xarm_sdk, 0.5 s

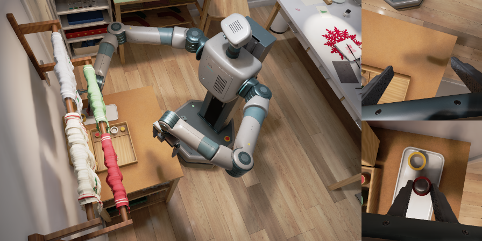R 710 -384 57, 24 -10 -97, -40 -92 0, 40. L 578 92 211, 0 0 -100, 0 100 0, 128. Base. Camera 983 412 1448, -40 -26 -88, -72 68 13
right.set_servo_cartesian([710.1, -384.2, 57.4, -179.8, -15.2, -23.8])
right.set_gripper_position(266)
left.set_servo_cartesian([578.3, 92.0, 211.3, 179.9, -0.1, -180.0])
left.set_gripper_position(850)
base.move(0.0, 0.0, 0.0)

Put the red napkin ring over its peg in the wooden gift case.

right.set_servo_cartesian([723.8, -343.8, 101.8, -179.9, -15.1, -23.8])
right.set_gripper_position(229)
left.set_servo_cartesian([578.0, 92.3, 211.5, 179.9, -0.1, -180.0])
